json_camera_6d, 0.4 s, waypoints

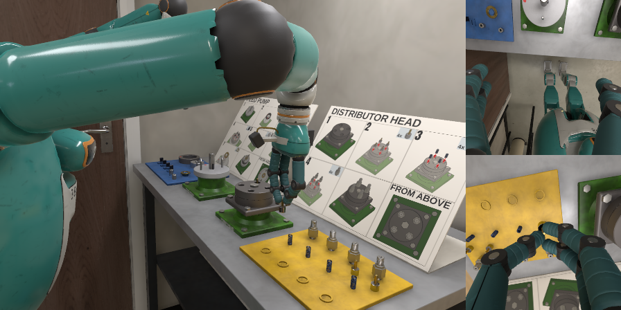R 104 81 681, -5 96 27, -37 -26 89, 0, tips 0 -7 145, 12 7 147, -12 5 146. L -156 -146 934, -2 97 24, 49 22 -85, 126, tips 0 75 145, 12 -74 147, -12 -74 147. Base. Camera 355, 2 -97 -23
{"right": {"position": [0.104, 0.081, 0.681], "rotation": [-0.927, 0.057, -0.371, -0.373, -0.263, 0.890], "gripper": 0.000, "thumb": [0.000, -0.007, 0.145], "index": [0.012, 0.007, 0.147], "middle": [-0.012, 0.005, 0.146]}, "left": {"position": [-0.156, -0.146, 0.934], "rotation": [0.873, -0.096, 0.478, 0.487, 0.218, -0.846], "gripper": 0.126, "thumb": [0.000, 0.075, 0.145], "index": [0.012, -0.074, 0.147], "middle": [-0.012, -0.074, 0.147]}, "base": [0.000, 0.000, 0.000]}

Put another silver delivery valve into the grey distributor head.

{"right": {"position": [0.095, 0.043, 0.768], "rotation": [-0.926, 0.043, -0.374, -0.370, -0.295, 0.881], "gripper": 0.000, "thumb": [0.000, -0.003, 0.144], "index": [0.012, 0.003, 0.145], "middle": [-0.012, 0.005, 0.145]}, "left": {"position": [-0.156, -0.146, 0.934], "rotation": [0.873, -0.096, 0.478, 0.487, 0.218, -0.846], "gripper": 0.126, "thumb": [0.000, 0.075, 0.145], "index": [0.012, -0.074, 0.147], "middle": [-0.012, -0.074, 0.147]}, "base": [0.000, 0.000, 0.000]}
